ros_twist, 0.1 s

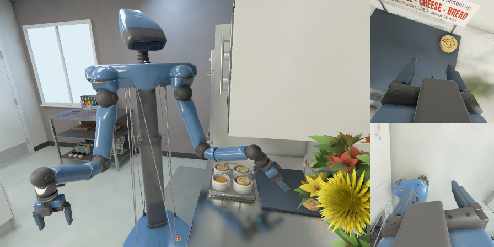R 474 -425 45, 0 0 -100, 0 -100 0, 94. L 537 615 91, 23 64 -73, 94 -34 0, 78. Base. Camera 1199 -26 663, -93 21 -30, 23 97 -2

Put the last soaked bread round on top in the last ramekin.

right_twist: {linear: {x: 0.000, y: 0.000, z: 0.000}, angular: {x: 0.00, y: 0.00, z: 0.00}}
right_gripper: {position: 0.094}
left_twist: {linear: {x: 0.177, y: 0.169, z: -0.049}, angular: {x: -0.05, y: -0.03, z: -0.26}}
left_gripper: {position: 0.078}
cmd_vel: {linear: {x: 0.000, y: 0.000}, angular: {z: 0.00}}
